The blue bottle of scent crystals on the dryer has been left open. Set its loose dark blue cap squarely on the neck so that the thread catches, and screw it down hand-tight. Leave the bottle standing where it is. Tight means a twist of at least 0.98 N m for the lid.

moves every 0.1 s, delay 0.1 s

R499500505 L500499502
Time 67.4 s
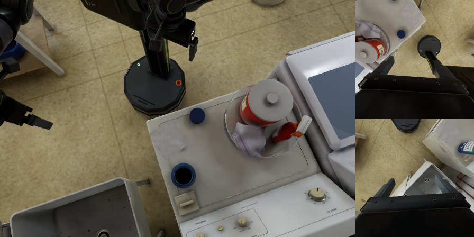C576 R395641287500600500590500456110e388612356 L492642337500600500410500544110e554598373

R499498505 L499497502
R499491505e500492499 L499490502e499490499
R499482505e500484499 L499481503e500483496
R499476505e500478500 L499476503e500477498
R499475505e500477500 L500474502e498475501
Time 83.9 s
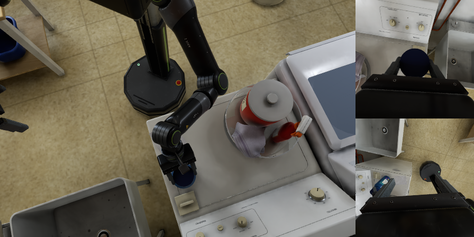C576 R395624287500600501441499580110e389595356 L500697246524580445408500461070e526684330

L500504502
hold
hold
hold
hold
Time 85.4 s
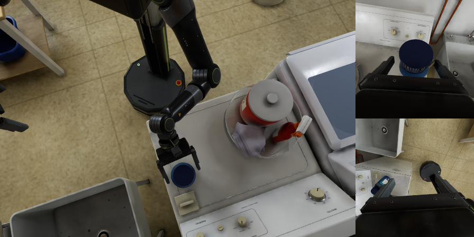C576 R395624287500600501441499580110e389595356 L500705248533557424408500461109e522699345

L501509499482500493500
L501510499482500493500
L501513499483500493500
L501521498488500495500
L501528496494500497500
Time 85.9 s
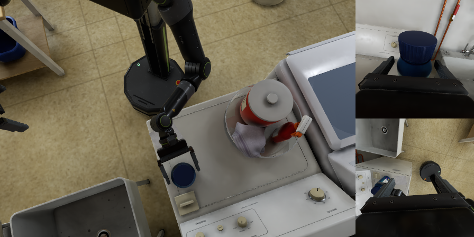C576 R395624288500600501441499580110e389595356 L500713246538522410408500460109e513710360

L502528496
L502522496499500500500
L501512499
hold
hold
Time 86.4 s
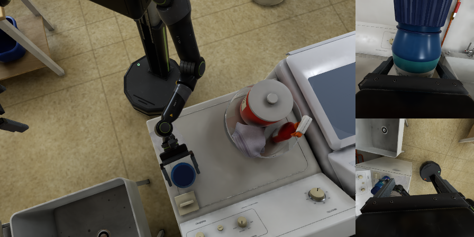C576 R395624287500600501441499580110e389595356 L501725243539518410408500460109e510712361

L500498501500500500460
L500498501500500500460
L499498501500500500460
hold
L499499502500500500460
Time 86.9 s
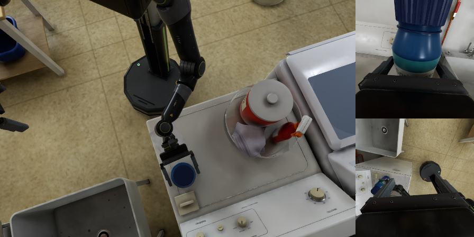C576 R395624287500600501441499580110e389595356 L501724244539518410408500460098e510712361

L500499502500500500460
L500499502500500500490
L500499502500500500490
L500499501500500500490
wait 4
L498487502
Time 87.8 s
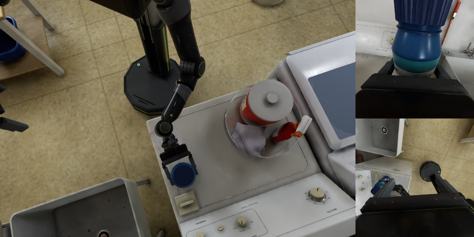C576 R395624288500600501441499580110e389595356 L501724244539518410408500461092e510712361

L496475503
L488466505499501499500
L478464507499503497500
L467470510500508494500
L460479511500513492500
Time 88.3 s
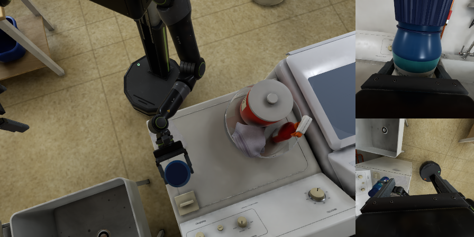C576 R395624287500600501441499580110e389595356 L492709246534517407406504466092e508712361

L460487511499514491500
R500502505499499499500 L462493511499514491500
R501512499498498497500 L464497510500515490500
R502524492497497495500 L465499510500515490500
R504534488496497493500 L466501510500515491500
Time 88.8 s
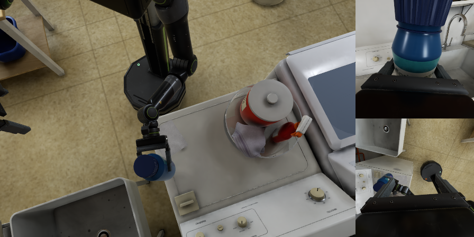C576 R396627286503600500439502579110e388597355 L473706250513513402403520490092e502715366

R506538487496496492500 L466501510500515491500
R507541488495496491500 L466501510500515491500
R508541491494497490500 L467501510500514491500
R509542494494497488500 L467502511500514491500
R510541495493498488484 L466502511500515490500
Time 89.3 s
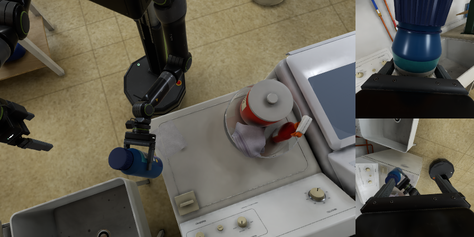C576 R400652276523597491436522573110e380626350 L452708255485514402410539520093e495718372

R510541498493499488500 L465503512500515490500
R510539501493499487500 L464503512500515491500
R510534504493500487500 L463503513500514492500
R508529505494501489500 L464502513500512492500
R506521506495501491500 L469502511500510494500
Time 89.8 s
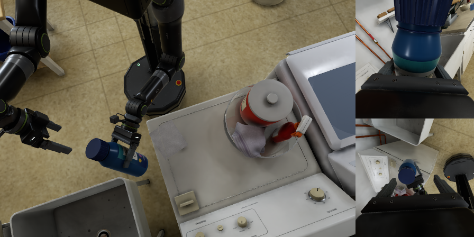C576 R406671276543588480442543569095e378651353 L434710260464519408425552540093e489718373

R504515506496501493500 L476502509500507496500
R503509505498500496500 L487501506500504497500
R502505504499500498500 L496499503
hold
hold
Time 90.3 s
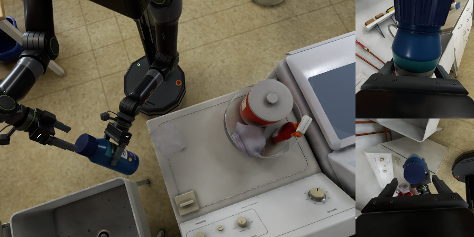C576 R407678277551583476448552568094e378664357 L426711263457521412432556547093e483718374

hold
hold
hold
hold
R499499503
R499498504
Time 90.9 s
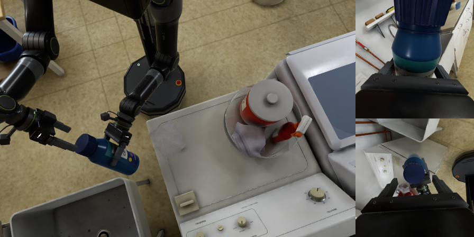C576 R407677277550583476447552568094e378664357 L426711263457521412432556547092e483718374

hold
hold
R506509500
R513519496
R515521495 L500499501
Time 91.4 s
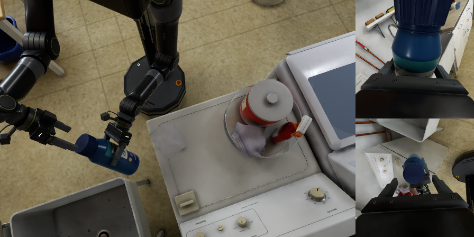C576 R408679277550583476447552568094e379664357 L426711263457521412432556547092e483718374

R513519495
R511516496
R507512498
R503506501
R501501503499500499500
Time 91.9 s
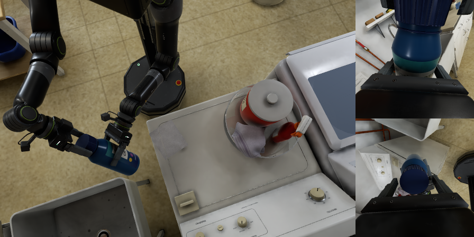C576 R415689273550583476447552568094e384665357 L426711262457521412432556547092e483718374

hold
R499499502500500500460
R499499502500500500460
R500499502500500500460
hold
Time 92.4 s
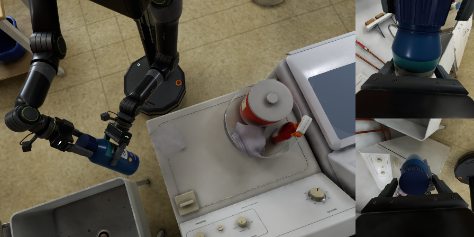C576 R415690273551582476448552567094e384665358 L426711263457521412432556547092e483718374

hold
R499499503499500500460
R499499503500500500460
R499499503500500500490
R499499503501502500490
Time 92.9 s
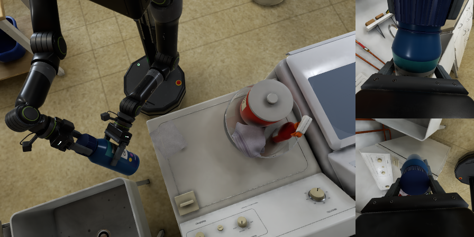C576 R416690273551582475448552567071e384665358 L426711263457521412432557547092e483718374

R499499503506510497490
R500499503512520494500
R499499503518530491500
R499499503522537488500
R499500503524539488500
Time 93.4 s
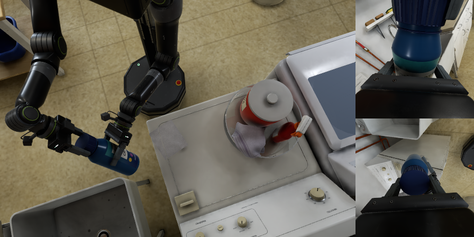C576 R416690273551582475474542587071e384666358 L426711263457521412432557547092e483718374

R499500502525539488500
R499499502525540488500
R499499503524540488500
R499500503524539488500
R499500503525540487500
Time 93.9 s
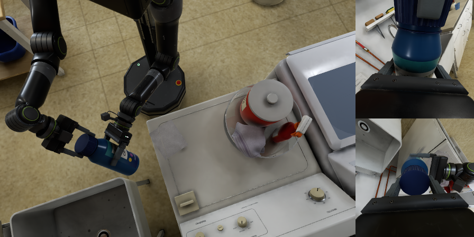C576 R416690273551582474550496587071e384666358 L426711263457521412432557547092e483718374

R499499503525540488500
R499499504525539488500
R499499504525539488500
R499500504525539488500
R499500504525539488500
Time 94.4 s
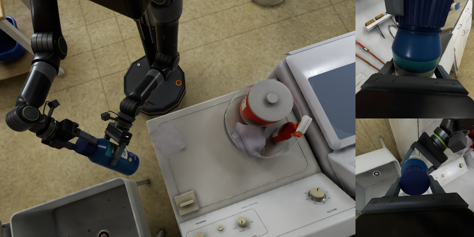C576 R416690273551582474586449510071e384666358 L426711263457521412432556547092e483718374

R500500504525539487500
R500500504525540487500
R500499504525539488500
R500499503525539487500
R500499503525539487500
